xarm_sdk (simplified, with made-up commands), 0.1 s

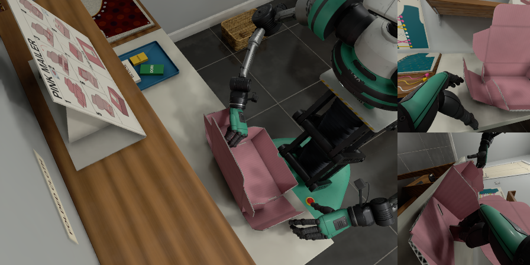R 483 -123 842, 67 7 -74, 4 99 13, 0, tips 11 36 124, 26 48 125, 4 49 126, -13 50 121, -26 51 109. L 418 223 855, 23 -63 -75, -97 -14 -18, 96, tips 15 9 124, 21 -103 125, 4 -104 126, -12 -103 121, -28 -102 103. Base. Camera 876 307 1884, -27 -43 -86, -86 52 1
right.set_servo_cartesian([483.3, -122.8, 841.8, 170.1, 41.1, 171.1])
right.set_gripper_position(0)
right.move_thumb(11.1, 36.5, 123.9)
right.move_index(26.1, 47.8, 124.9)
right.move_middle(3.5, 48.7, 125.5)
right.move_ring(-12.9, 49.8, 121.0)
right.move_little(-26.4, 51.3, 109.3)
left.set_servo_cartesian([418.0, 222.8, 855.4, -166.1, -39.8, -91.1])
left.set_gripper_position(850)
left.move_thumb(15.3, 9.3, 123.8)
left.move_index(20.7, -102.9, 125.2)
left.move_middle(4.1, -103.5, 125.6)
left.move_ring(-12.2, -103.4, 121.4)
left.move_little(-27.8, -102.2, 103.3)
base.move(0.0, 0.0, 0.0)

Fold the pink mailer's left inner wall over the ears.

right.set_servo_cartesian([482.4, -122.7, 835.9, 170.2, 40.3, 171.1])
right.move_thumb(22.4, 73.4, 104.7)
right.move_index(20.0, 40.8, 122.0)
right.move_middle(5.4, 37.8, 119.6)
right.move_ring(-12.2, 46.0, 119.2)
right.move_little(-25.7, 49.3, 108.1)
left.set_servo_cartesian([418.1, 223.1, 854.9, -166.1, -39.8, -91.1])
left.move_thumb(15.5, 8.7, 124.2)
left.move_index(20.7, -103.0, 125.1)
left.move_middle(4.1, -103.3, 125.7)
base.move(-0.1, 0.0, 0.0)
